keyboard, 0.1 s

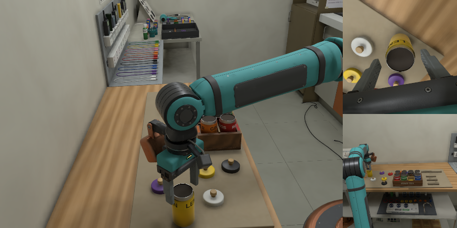R 1 507 569, 0 100 0, -69 0 -72, 76. Camera 1466, -2 47 88, 100 5 0

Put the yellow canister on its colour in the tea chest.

> a1 x40
